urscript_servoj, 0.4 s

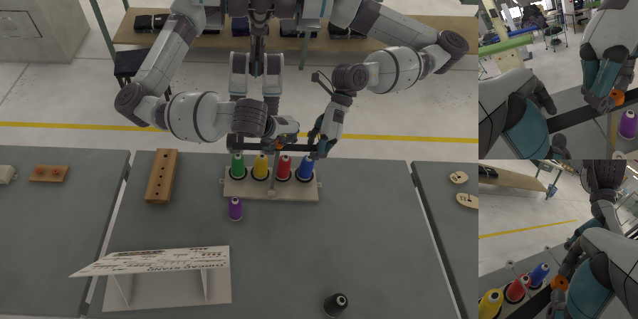R joints 88 26 -59 103 104 -86 -47, 575 73 1081, -4 5 -100, -50 86 7, 12, tips 25 36 133, 26 80 136, 8 56 87. L joints 71 71 -54 140 44 -64 78, 572 177 1062, 13 -35 -93, -99 -2 -13, 21, tips 24 -29 134, 25 -87 135, 9 -54 93. Torso joints 491. Base. Camera 1183 -31 1850, -58 -2 -81, -5 100 0
servoj([1.5324, 0.4550, -1.0375, 1.7913, 1.8110, -1.5030, -0.8265]) # right
rq_move(229) # right
set_thumb([0.025, 0.036, 0.133]) # right
set_index([0.026, 0.080, 0.136]) # right
set_middle([0.008, 0.056, 0.087]) # right
servoj([1.2335, 1.2334, -0.9366, 2.4488, 0.7702, -1.1095, 1.3548]) # left
rq_move(210) # left
set_thumb([0.024, -0.029, 0.134]) # left
set_index([0.025, -0.087, 0.135]) # left
set_middle([0.009, -0.054, 0.093]) # left
set_torso([0.491])
set_base([0.000, 0.000, 0.0000])

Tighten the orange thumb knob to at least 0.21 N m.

rq_move(221) # right
set_thumb([0.015, 0.033, 0.133]) # right
set_index([0.035, 0.082, 0.135]) # right
set_middle([0.009, 0.056, 0.086]) # right
set_middle([0.008, -0.054, 0.093]) # left
set_base([0.000, 0.000, 0.0001])
